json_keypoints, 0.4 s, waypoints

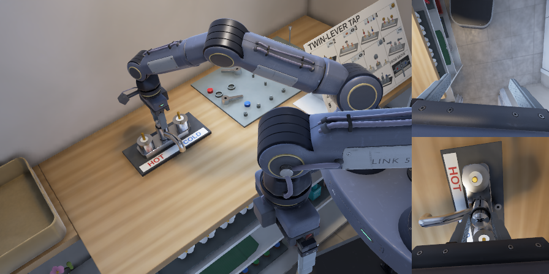R 513 -555 104, 0 0 -100, 23 -97 0, 39. L 427 127 382, 0 0 -100, 0 100 0, 110. Base. Camera 591 428 974, -15 -69 -71, -93 35 -14
{"right": {"points": [513.6, -555.0, 224.0, 506.5, -526.2, 104.0, 520.3, -583.4, 103.9]}, "left": {"points": [427.5, 126.8, 501.9, 427.2, 191.9, 382.0, 427.2, 61.9, 381.8]}, "base": [0.0, 0.0, 0.000]}

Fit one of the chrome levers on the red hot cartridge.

{"right": {"points": [511.1, -556.4, 241.4, 504.4, -527.9, 121.4, 517.5, -585.2, 121.5]}, "left": {"points": [427.1, 126.9, 501.9, 427.1, 192.0, 382.0, 427.1, 62.0, 381.9]}}
